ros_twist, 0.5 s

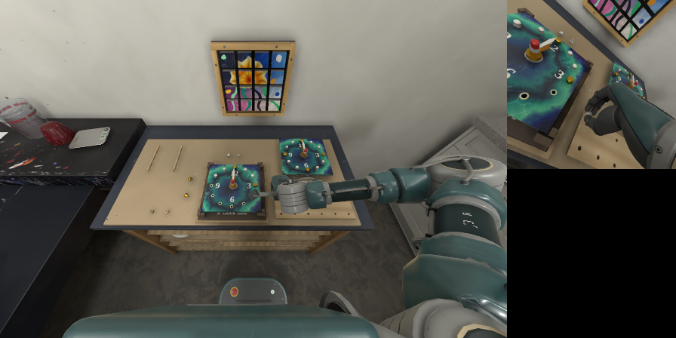R 426 -87 866, 0 1 -100, 100 0 0, 5, tips 16 39 123, 23 59 124, 6 59 125, -10 43 56, -22 42 51. Base. Head 0 54. Camera 126 -4 1454, 59 0 -81, 0 -100 0

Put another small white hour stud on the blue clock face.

twist: {linear: {x: 0.006, y: 0.139, z: 0.040}, angular: {x: 0.00, y: 0.00, z: 0.00}}
gripper: {position: 0.000}
thumb: {thumb_x: 0.000, thumb_y: 0.000, thumb_z: 0.000}
index: {index_x: 0.000, index_y: 0.000, index_z: 0.000}
middle: {middle_x: 0.000, middle_y: 0.000, middle_z: 0.000}
ring: {ring_x: 0.000, ring_y: 0.000, ring_z: 0.000}
little: {little_x: 0.000, little_y: 0.000, little_z: 0.000}
cmd_vel: {linear: {x: 0.000, y: 0.000}, angular: {z: 0.000}}
head: {pan: 0.00, tilt: 0.00}
